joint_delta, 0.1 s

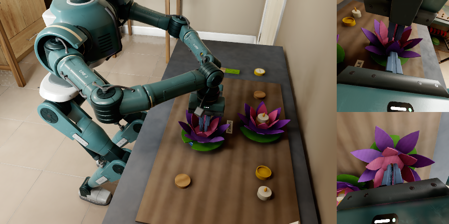R joints 86 42 -83 81 -93 95 124, 537 -254 814, -2 0 -100, -100 -7 2, 5. L joints 76 3 -87 62 -59 38 -54, 529 -197 814, 2 -86 -50, -100 -2 0, 0. Torso joints 245. Base. Camera 581 -957 1472, -17 74 -65, 97 22 -1

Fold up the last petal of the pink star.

R499500500500499499500495 L500549499553497497506500 B500500500
